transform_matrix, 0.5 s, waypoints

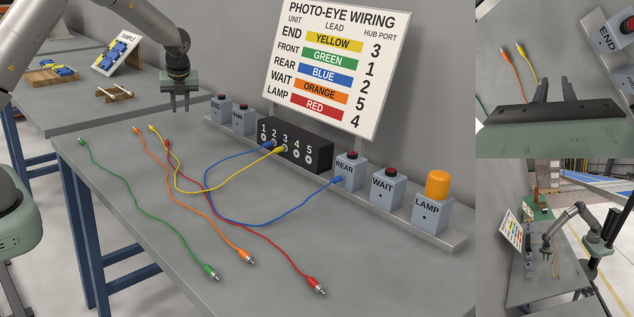R 632 181 108, 15 27 -95, 87 -49 0, 27. Base. Camera -7 -968 573, 54 72 -44, 80 -60 0
matrix: 0.465 0.873 0.147 0.632 0.831 -0.488 0.267 0.181 0.305 -0.002 -0.952 0.108; gripper: 0.027
base: 0.000 0.000 0.000

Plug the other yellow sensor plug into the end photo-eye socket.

matrix: 0.193 0.979 0.072 0.596 0.922 -0.206 0.327 0.285 0.335 0.003 -0.942 0.078
